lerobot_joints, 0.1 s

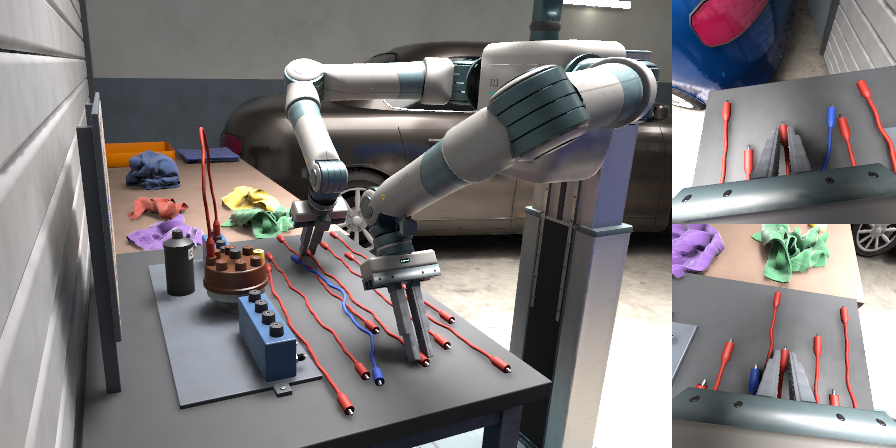R joints 92 23 -126 109 78 -89 -1, 517 -251 17, 0 -55 -84, -100 1 0, 14. L joints 90 31 -124 110 73 -91 -5, 519 303 17, -1 55 -83, 100 1 0, 14. Torso joints 739. Base. Camera 964 982 471, -38 -88 -28, -92 39 2
{"right_j1.pos": 91.9, "right_j2.pos": 23.3, "right_j3.pos": -126.1, "right_j4.pos": 108.9, "right_j5.pos": 78.2, "right_j6.pos": -89.2, "right_j7.pos": -1.0, "right_grip.pos": 11, "left_j1.pos": 90.3, "left_j2.pos": 30.9, "left_j3.pos": -124.3, "left_j4.pos": 110.4, "left_j5.pos": 73.4, "left_j6.pos": -91.5, "left_j7.pos": -5.1, "left_grip.pos": 11, "t1.pos": 739.4, "forward.pos": 0.0, "left.pos": 0.0, "turn_left.pos": 0.0}

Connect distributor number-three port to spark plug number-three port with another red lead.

{"right_j1.pos": 94.8, "right_j2.pos": 25.5, "right_j3.pos": -124.0, "right_j4.pos": 112.4, "right_j5.pos": 79.5, "right_j6.pos": -89.5, "right_j7.pos": 0.8, "right_grip.pos": 0, "left_j1.pos": 92.3, "left_j2.pos": 33.5, "left_j3.pos": -122.8, "left_j4.pos": 113.4, "left_j5.pos": 73.9, "left_j6.pos": -91.1, "left_j7.pos": -3.7, "left_grip.pos": 0, "t1.pos": 739.5, "forward.pos": 0.1, "left.pos": 0.1, "turn_left.pos": 0.0}
